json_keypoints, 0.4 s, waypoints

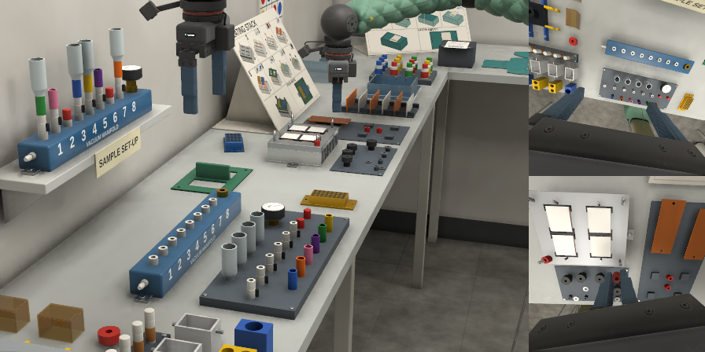R 670 -257 105, 0 0 -100, 26 -97 0, 13. L 693 556 329, 0 0 -100, 0 -100 0, 110. Base. Camera 195 1803 678, 29 -90 -34, -95 -31 0
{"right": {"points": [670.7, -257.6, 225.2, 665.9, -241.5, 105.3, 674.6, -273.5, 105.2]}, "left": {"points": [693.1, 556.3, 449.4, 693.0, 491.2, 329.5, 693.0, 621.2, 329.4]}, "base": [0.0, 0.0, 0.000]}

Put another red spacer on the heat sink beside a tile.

{"right": {"points": [682.2, -262.7, 214.6, 677.7, -249.3, 94.6, 686.8, -276.6, 94.7]}, "left": {"points": [693.0, 556.4, 448.7, 693.0, 491.3, 328.7, 693.0, 621.3, 328.7]}}
